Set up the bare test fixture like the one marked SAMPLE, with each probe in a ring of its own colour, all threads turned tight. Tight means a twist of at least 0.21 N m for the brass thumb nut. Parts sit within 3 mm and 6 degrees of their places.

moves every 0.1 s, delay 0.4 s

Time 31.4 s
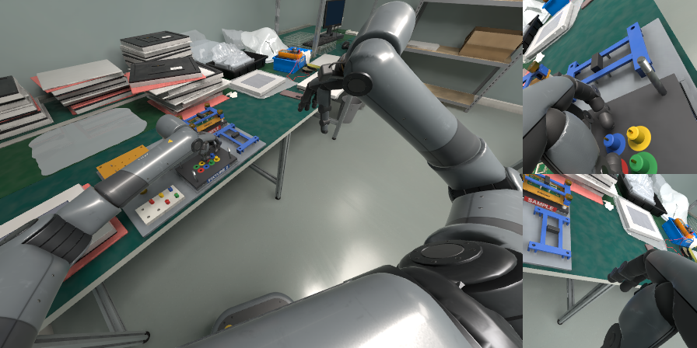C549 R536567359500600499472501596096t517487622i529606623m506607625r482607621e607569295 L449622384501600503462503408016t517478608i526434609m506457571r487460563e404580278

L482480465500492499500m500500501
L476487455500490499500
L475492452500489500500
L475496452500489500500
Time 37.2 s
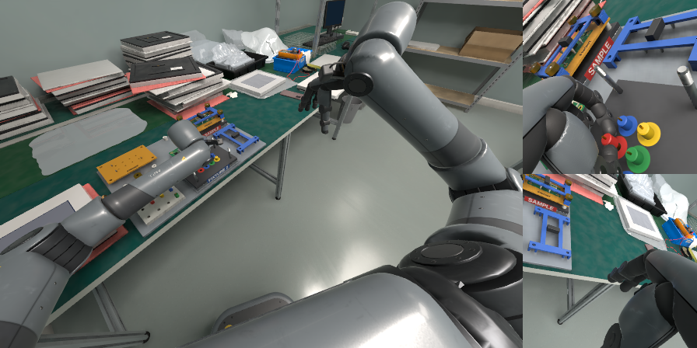C549 R537567359500600499472501596096t517487622i529606623m506607625r482607621e607569295 L445622378499600503523503403001t517468607i525445609m506455564r487458557e404584275

Lt501497499i500503498
Lt500499500i500501500
Lt500501500i500499500
Lt500502500i500498500
Lt500503500i500497500
L499500500t500503500i500497500
Lt501507500i501490500m500501504r500501504
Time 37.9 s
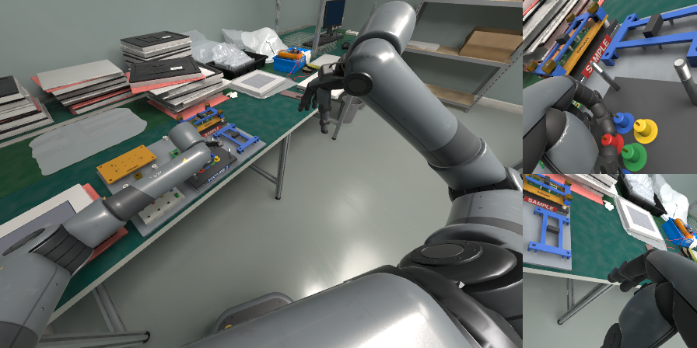C549 R537566359500600499472501596096t517487622i529606623m506607625r482607621e607569295 L445622378499600503523503403003t516469607i525444609m506455564r487458557e404584275

Lt501507501m500501507r500502506
Lt501504501m500501507r500502506
Lt500501501i500499500m500500506r500501505
L500494500t500499500m500500504r500500504
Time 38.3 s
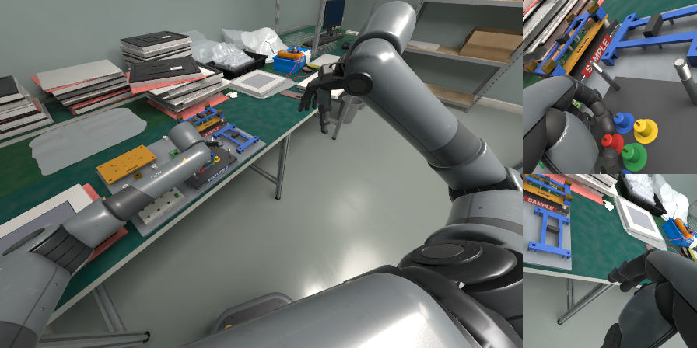C549 R537567359500600499472501596096t517487622i529606623m506607625r482607621e607569295 L444622378499600503523503403009t516473607i525440609m506456564r487458558e403584275

L500483500m500500503
L495474493t500499500
L485472479500499500500t500498500
L476478467t500498500
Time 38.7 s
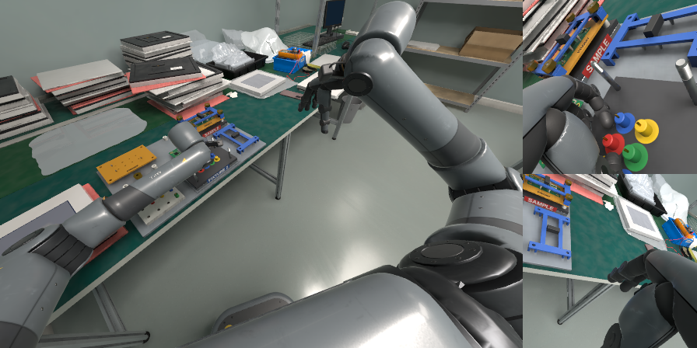C549 R537567359500600499472501596096t517487622i529606623m506607625r482607621e607569295 L444621378499600503523503403015t517477608i526434609m506457573r487460565e403584275

L472485461500499500500t500498500e468497467
L470493458499499500500
L470499457499498500500
L471507458
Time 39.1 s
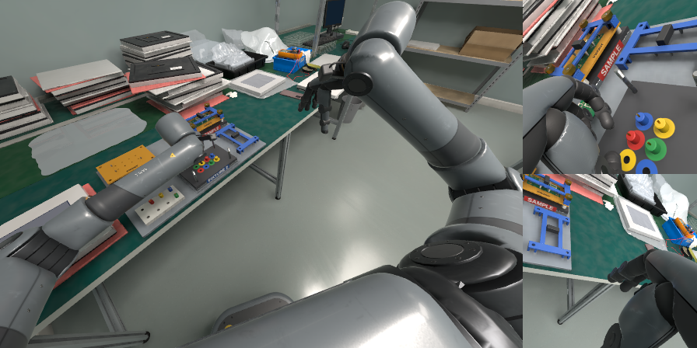C549 R537567359500600499472501596096t517487622i529606623m506607625r482607621e607569294 L439611370499600504524504403013t517475608i526434609m506457574r487460566e396582270

L472514459
L476522466499499500500
L485529478
L493530489
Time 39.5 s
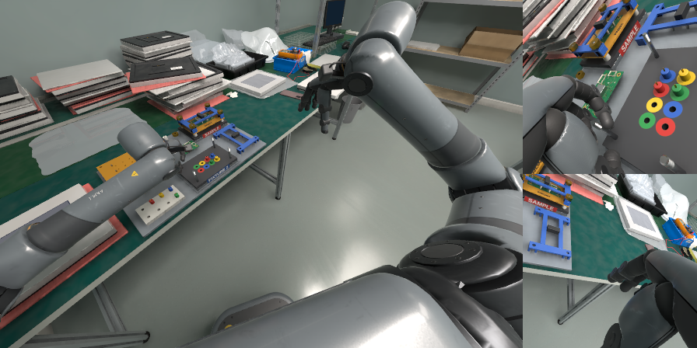C549 R537567359500600499472501596096t517487622i529606623m506607625r482607621e607569294 L426610353499600504526504403012t517474608i526434609m506457574r487460566e384582252

L497526496e500505492
L499517499
L500507500
hold
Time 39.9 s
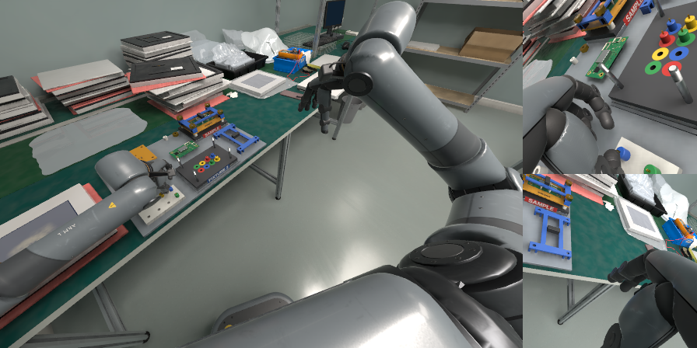C549 R537566359500600499472501596096t517487622i529606623m506607625r482607621e607569295 L419621343499600503526504404012t517474608i526434609m506457574r487460566e380583239

hold
L500500500
L499500500
L498500499
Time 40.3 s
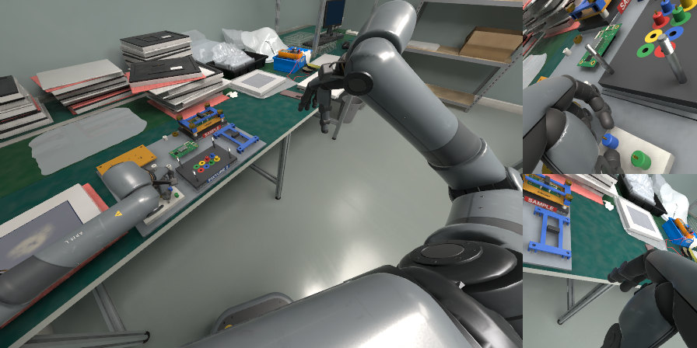C549 R537566359500600499472501596096t517487622i529606623m506607625r482607621e607569295 L419625342499600503527503404011t517473607i526434609m506457574r487460566e380584238

hold
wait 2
Lt500496500i500505500
hold
Li500505500
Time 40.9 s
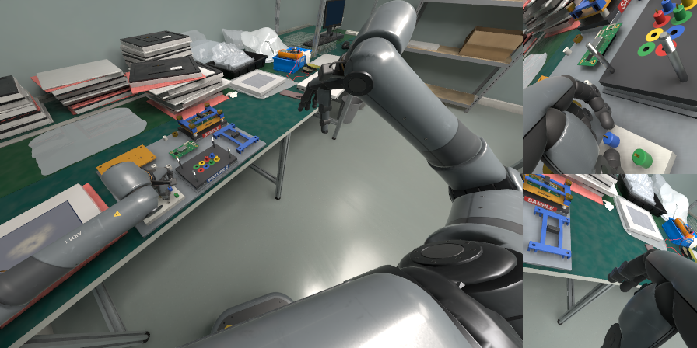C549 R537566359500600499472501596096t517487622i529606623m506607625r482607621e607569295 L418625342499600503527503404011t517473608i526434609m506457574r487460566e380584238

Lt500498500i500505500
Lt500498500i500505500
Lt500498500i500505500
Lt500497500i500505500
Lt500500499i500502498
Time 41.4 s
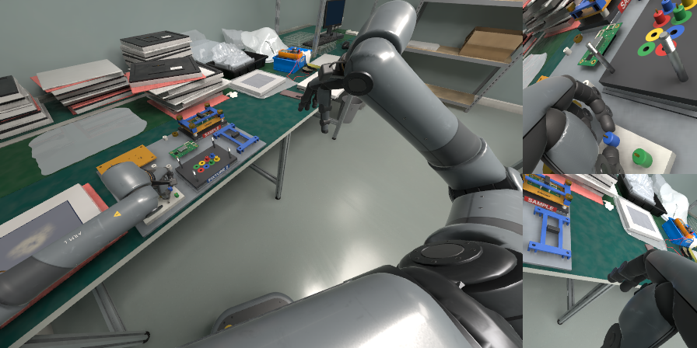C549 R537566359500600499472501596096t517487622i529606623m506607625r482607621e607569295 L418625342499600503527503404005t517470608i525439609m506457574r487460566e380584238

Lt501497498i500503497m500500498r500500498
Lt501495497i500505496m500500497r500500497
L500493500i500504498m500500497
L500481501500499500500t501494498i500506498m500500497r500500497
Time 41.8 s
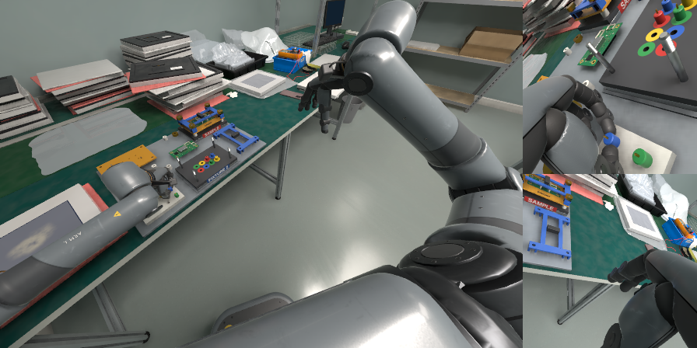C549 R537566359500600499472501596096t517487622i529606623m506607625r482607621e607569295 L418625342499600503527503404002t517469608i525444610m506457574r487460566e380584238

L507471508500496500500m500500497r500500497
L520468520500490500500m500500497
L530470530500485500500m500500497r500500497
L535474534500482501500
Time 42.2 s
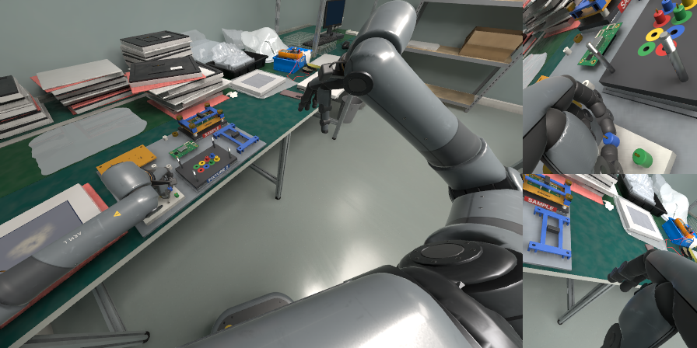C549 R537566359500600499472501596096t517487622i529606623m506607625r482607621e607569295 L418623342499600503527503404001t517468606i525444608m506457571r487460563e379583238

L537481536500481501500t501494498m500500497r500499497e537497560
L538488537500480501500e543494557
L535502532500482500500e543497545
L526520523501487500500m500499498r500499499
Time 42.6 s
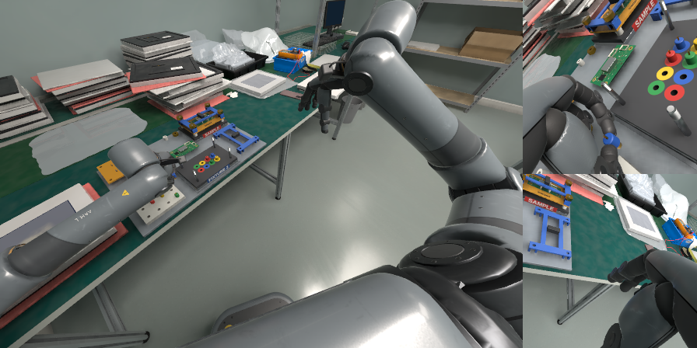C549 R537566359500600499472501596096t517487622i529606623m506607625r482607621e607569295 L427610351499600503542503409001t517468607i525445609m506457568r487460560e388584258

L514529513501492501500
L504527505
L500518501
L499509499
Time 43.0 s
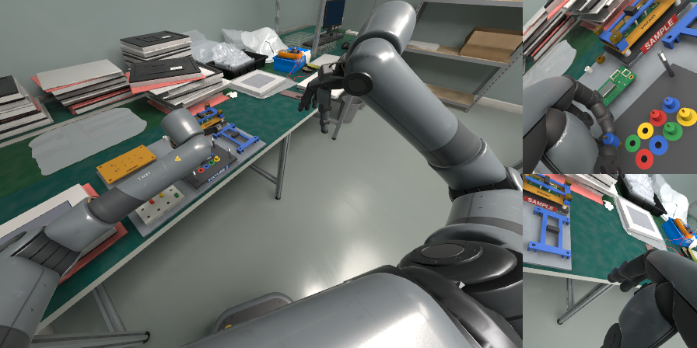C549 R537567359500600499472501596096t517487622i529606623m506607625r482607621e607569294 L443608365498600502565503424001t517468607i525445609m506456565r487459558e405583277

hold
L500500500
hold
L501500500
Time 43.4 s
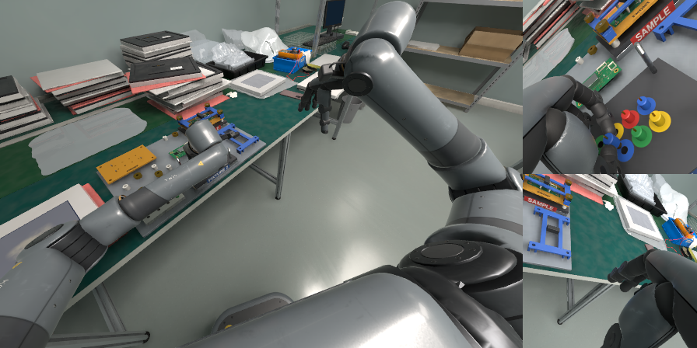C549 R537566359500600499472501596096t517487622i529606623m506607625r482607621e607569295 L445618368497600502569504428001t517468607i525445609m506456564r487458557e409586277

L501501500
L501503500
L500505500
L500507500
L500508499
L500507499
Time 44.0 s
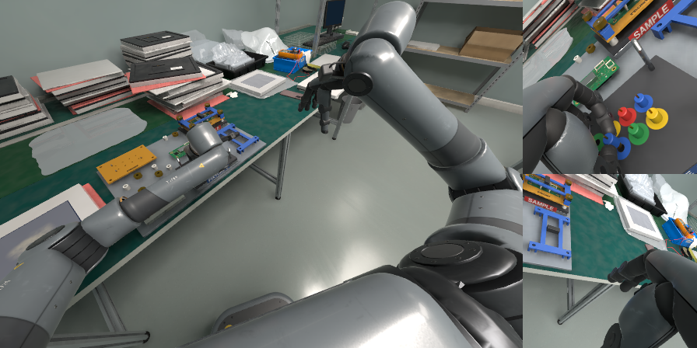C549 R537567359500600499472501596096t517487622i529606623m506607625r482607621e607569295 L445619368497600502569504428001t517468607i525445609m506456564r487458557e409586277

hold
hold
hold
Lt501497499i500503498
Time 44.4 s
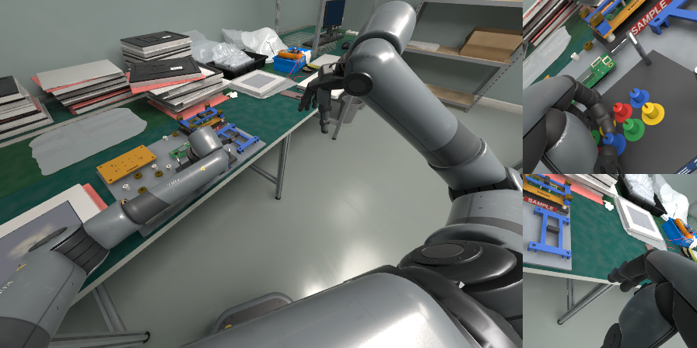C549 R537567359500600499472501596096t517487622i529606623m506607625r482607621e607569295 L445622368497600502569504428001t516468607i525445609m506456564r487458557e409588276

Lt499500500i500501500
Lt500501500i500499500
Lt500502500i500498500
Lt501502500i500497500
Lt500503500i500497500
Lt501507501i501491500m500501504r500501504
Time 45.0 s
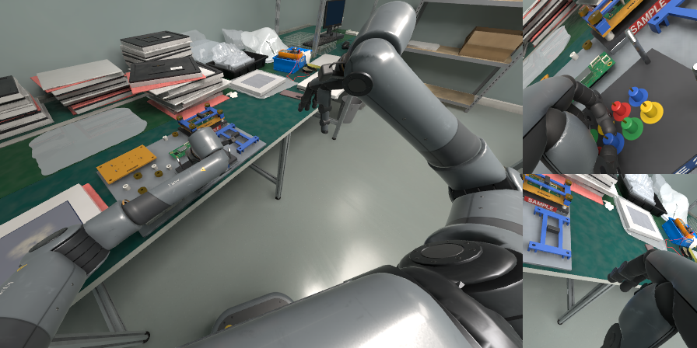C549 R537567359500600499472501596096t517487622i529606623m506607625r482607621e607569295 L445622368497600502569504428002t516469607i525444609m506456564r487458557e409588276

Lt501504501m500500506r500501505
Lt501501500m500500506r500501505
Lm500500506r500501505
L499494500m500500505r500501505
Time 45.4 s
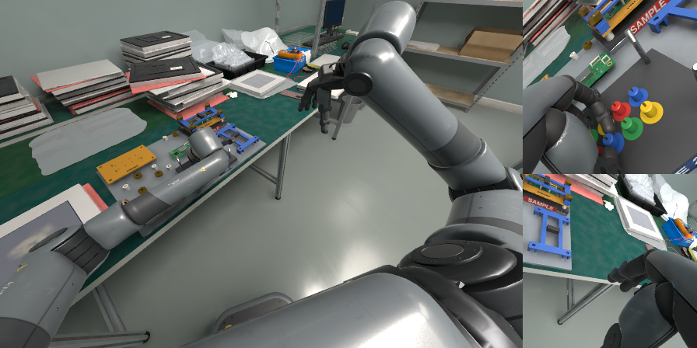C549 R537567359500600499472501596096t517487622i529606623m506607625r482607621e607569295 L445622368497600502569504428007t516472607i525441609m506456564r487458557e409588276

L499481500m500500504
L495469495500502499500e489489500
L486462486500506500500
L475468476500510500500
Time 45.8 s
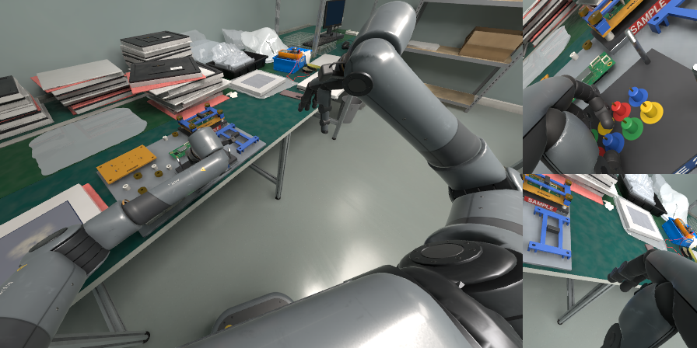C549 R537567359500600499472501596096t517487622i529606623m506607625r482607621e607569295 L445622368497600502569504428012t517474607i526434609m506456572r487460564e409587276

L466481467500514500500
L461495463499516499500
L461506462499517499500e459496443
L463513462500516500500
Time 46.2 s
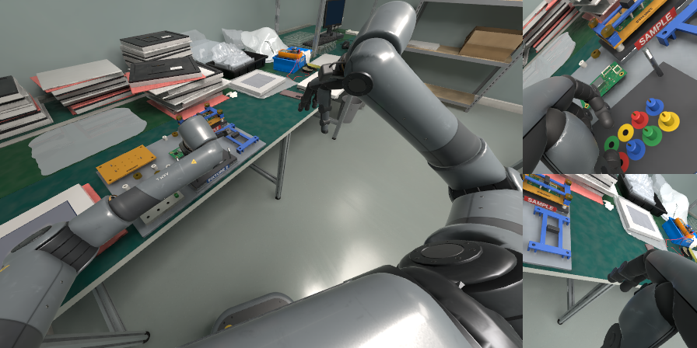C549 R537567359500600499472501596096t517487622i529606623m506607625r482607621e607569294 L441609364497600503564504424012t517474607i526434609m506456574r487460566e400583272

R500500500 L464519463500516500500
L470525469499514500500
L478530477500510500500
R501500500 L487531487500505500500
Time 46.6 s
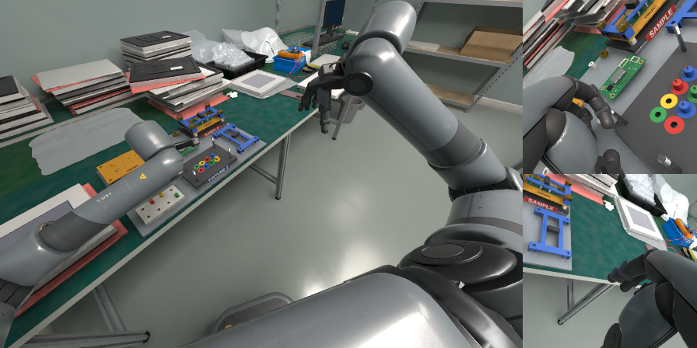C549 R537567359500600499472501596096t517487622i529606623m506607625r482607621e607569294 L425608348499600503544504410012t517474607i526434609m506456575r487460566e383582249

L494527494
L499518499
L500508500
L500501500500500500500
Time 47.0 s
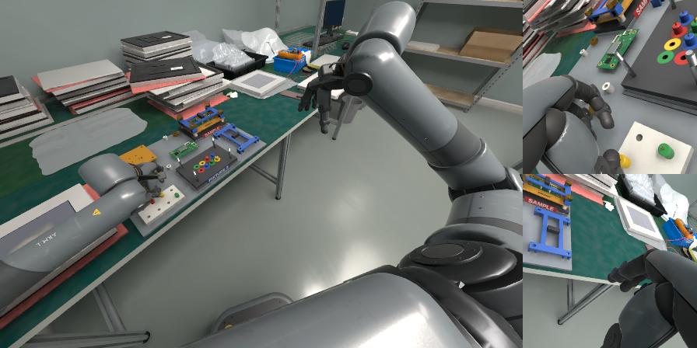C549 R537566359500600499472501596096t517487622i529606623m506607625r482607621e607569295 L414619337499600504527504404012t517474607i526434609m506456575r487460566e377581231

hold
R499500500
hold
hold
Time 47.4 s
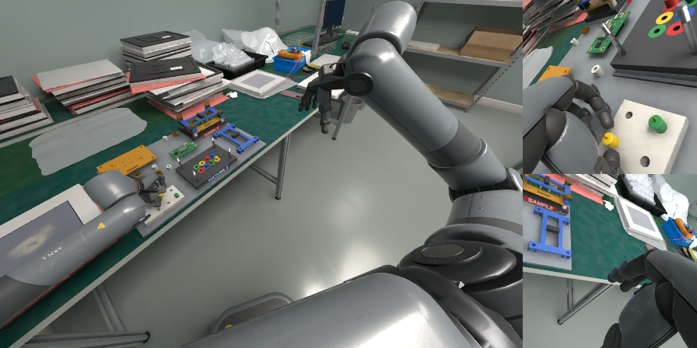C549 R537567359500600499472501596096t517487622i529606623m506607625r482607621e607569294 L413625336499600503527503404012t517474607i526434609m506456575r487460566e378582230

Lt500495501i499505500
hold
Lt500496500i499505500
Li499505500
Lt500499500i499505500
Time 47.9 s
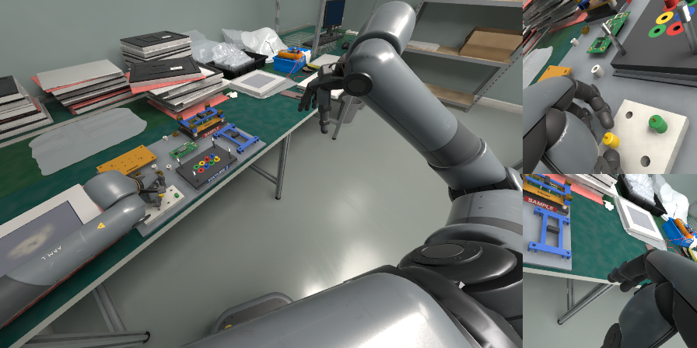C549 R536567359500600499472501596096t517487622i529606623m506607625r482607621e607569295 L413625336499600503527503404012t517474607i526434609m506456575r487460566e378582230

Lt500499500i499505500
Lt500497500i499506500
Lt500500499i500502498
Lt501498498i500503497m500500498r500499498
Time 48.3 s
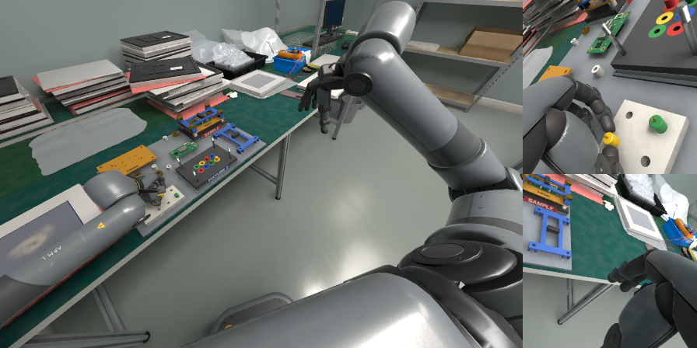C549 R536567359500600499472501596096t517487622i529606623m506607625r482607621e607569295 L413625336499600503527503404004t517469608i525441609m506456575r487460566e378582230

Lt501495497i500504496m500500497r500500497
L500494500m500500497
L500484500t501494498i500505498m500500497r500500497
L503473506m500500497r500500497
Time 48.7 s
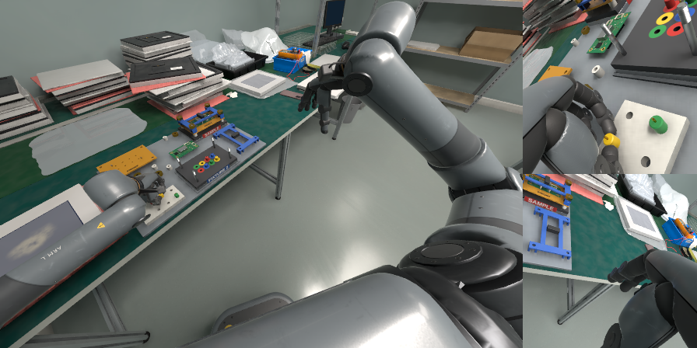C549 R536567359500600499472501596096t517487622i529606623m506607625r482607621e607569295 L413625336499600503527503404002t517469608i525444609m506456574r487460566e377582230

L510468515t501495499m500500497r500500497
R501500500 L519470527m500500497r500500497e506497537
L525480535m500500497
L529489539m500500497r500499497
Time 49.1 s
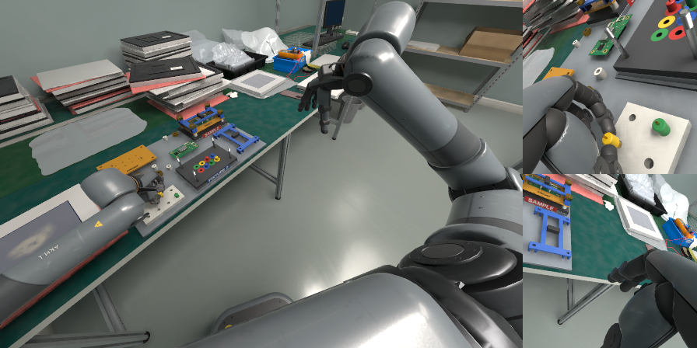C549 R536567359500600499472501596096t517487622i529606623m506607625r482607621e607569295 L413621336499600503527503404001t517468607i525444608m506456571r487460563e377581231

L530495540
L530499541m500500497
R499500500 L529504541m500499498r500499499
L527509537t502494498i500506497
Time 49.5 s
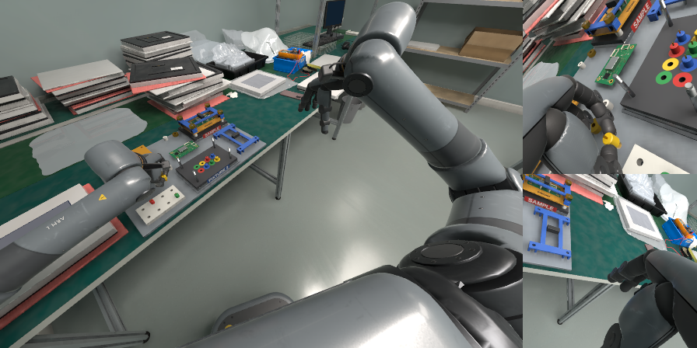C549 R537567359500600499472501596096t517487622i529606623m506607625r482607621e607569294 L421610348499600503527503404001t517468607i525444609m506456567r487460559e382581249

L523513532r500499499
L516517522r500499499
L507519510
L500515502e500503498
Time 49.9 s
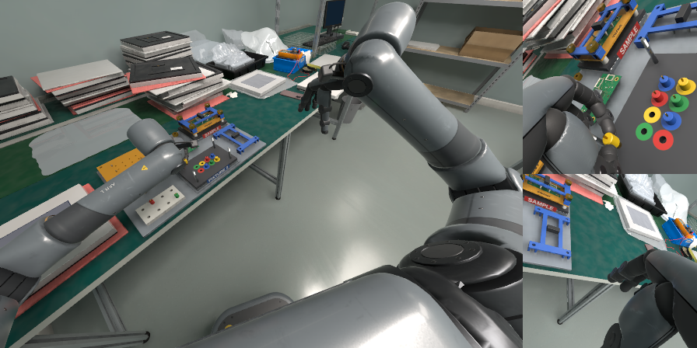C549 R536567359500600499472501596096t517487622i529606623m506607625r482607621e607569294 L434611365499600502527503404001t517468607i525444609m506455564r487458557e394583267

L499508499
hold
hold
hold
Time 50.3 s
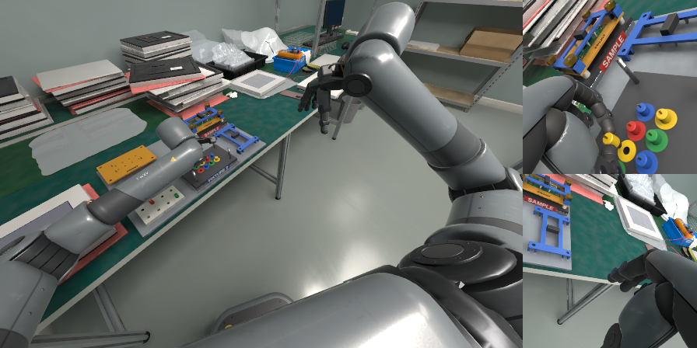C549 R536567359500600499472501596096t517487622i529606623m506607625r482607621e607569294 L440617373499600503527503404001t517468607i525444609m506455564r486457556e399584271

hold
R501500500 L500502500500501500500
L500505500
L500507499
L500507499
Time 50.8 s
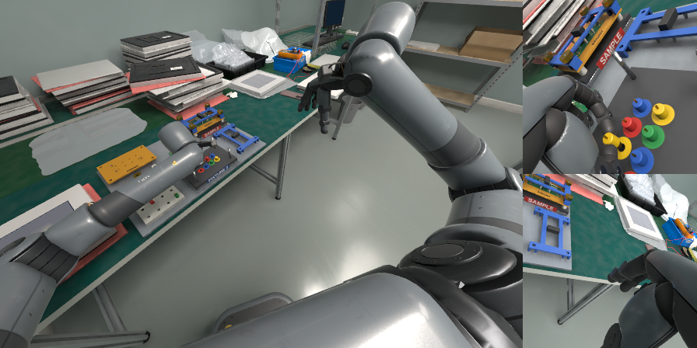C549 R536567359500600499472501596096t517487622i529606623m506607625r482607621e607569295 L440619373499600503527503404001t517468607i525444609m506455564r486457556e399584271

L500507500
L500505500
hold
hold
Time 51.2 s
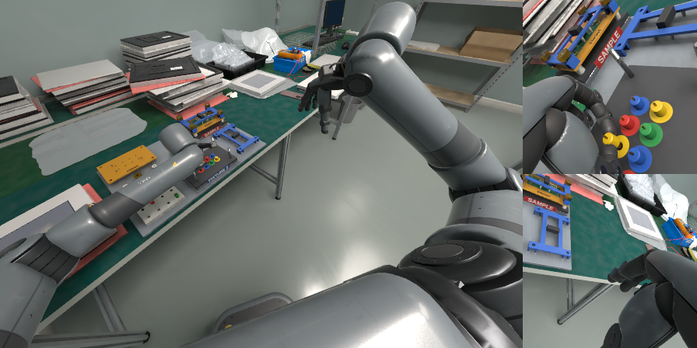C549 R537567359500600499472501596096t517487622i529606623m506607625r482607621e607569294 L440621373499600503526503404001t517468607i525444609m506455564r486457556e399585270

Lt501496499i500504498
Lt500499499i500502499
R499499500 Lt500501500i500499500
Lt500501500i500499500
Lt500502500i500498500
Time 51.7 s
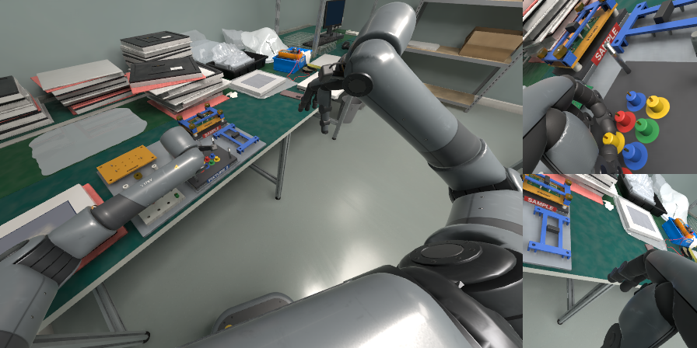C549 R537567359500600499472501596096t517487622i529606623m506607625r482607621e607569294 L440622373499600503526503404001t517468607i525444609m506455564r486457556e399586270

Lt500503500i500498500
Lt501506500i501492500m500500502r500501502
Lt501506501i501491500m500501505r500501505
Lm500502507r500501506
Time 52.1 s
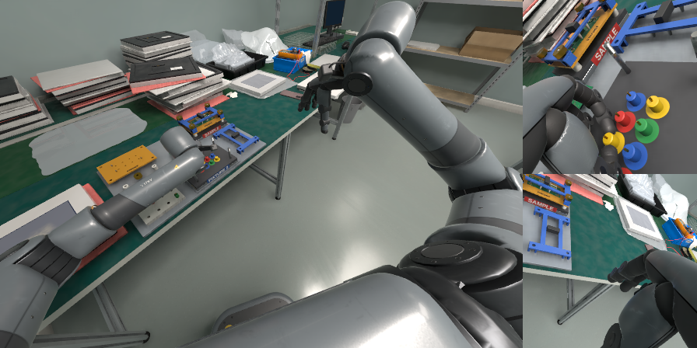C549 R536567359500600499472501596096t517487622i529606623m506607625r482607621e607569295 L440622373499600503526503404004t517469607i525443609m506455564r486457556e399586270

Lt500501501i500498500m500501507r500501505
L500498500m500500506r500501505
L500489500r500501504
L498478498
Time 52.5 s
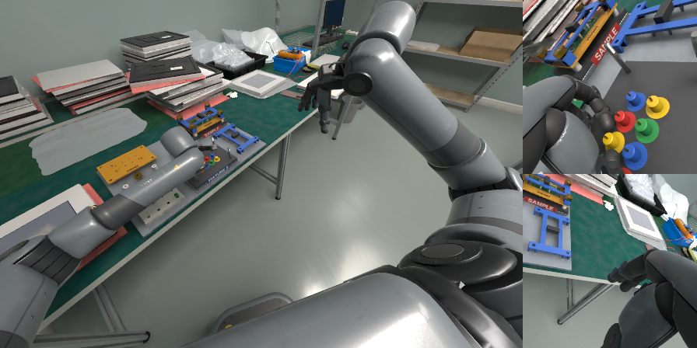C549 R537567359500600499472501596096t517487622i529606623m506607625r482607621e607569295 L440622373499600503526503404013t517475607i526434609m506456568r487458560e399586270

L490472487t500499500m500500501r500500502
L480472474r500500501
L473480465500499500500
R499500499 L470487460e471494464
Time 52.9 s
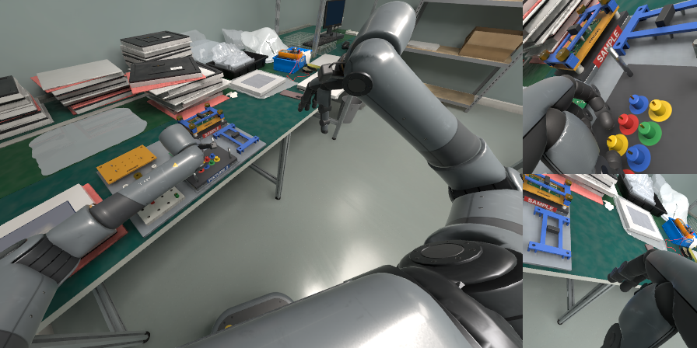C549 R537567359500600499472501596096t517487622i529606623m506607625r482607621e607569294 L440618373499600503526503404013t517475608i526434609m506456574r487460566e399584270

L469494458e471493458
L469498458
L470502459
R501499500 L470506459
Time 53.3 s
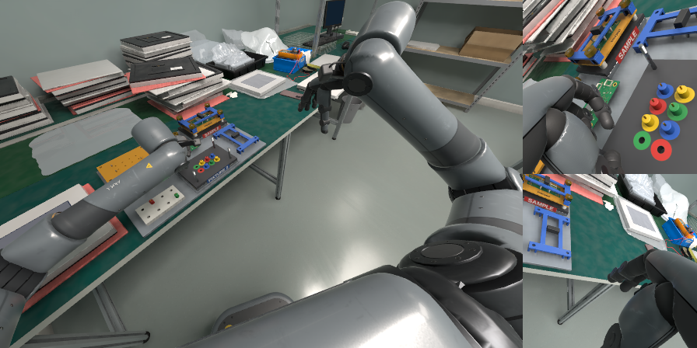C549 R537567359500600499472501596096t517487622i529606623m506607625r482607621e607569295 L430609359499600504527504404012t517474608i526434609m506456575r487460567e388582259

L471513460
L473519463
L480526473
L489530485
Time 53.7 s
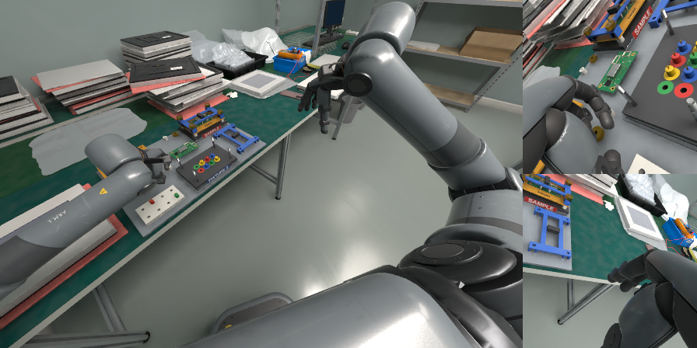C549 R537567359500600499472501596096t517487622i529606623m506607625r482607621e607569294 L416609342499600504527504404012t517474608i526434609m506456575r487460567e377579239

R500501500 L496528494
L499521498
R500500500 L500512499
L500504500
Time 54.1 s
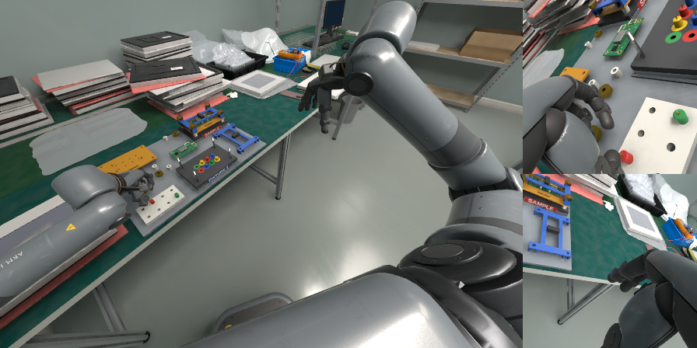C549 R537566359500600499472501596096t517487622i529606623m506607625r482607621e607569295 L408619330499600504527504404012t517474608i526434609m506456575r487460567e375577223

hold
Lt500499500
Lt500497500i500503500
R499500500 Lt500495500i500505500
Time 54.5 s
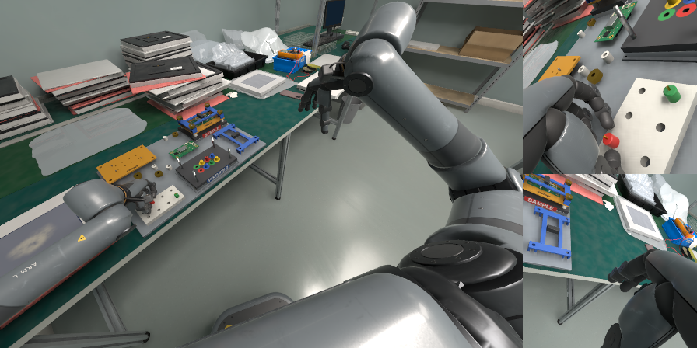C549 R537567359500600499472501596096t517487622i529606623m506607625r482607621e607569295 L407625330499600503527504404012t517474608i526434609m506456575r487460567e376579222

hold
Lt500497500i500505500
Lt500502500i500505500
Lt500503500i500505500
Li500505500
L500500499i500505500
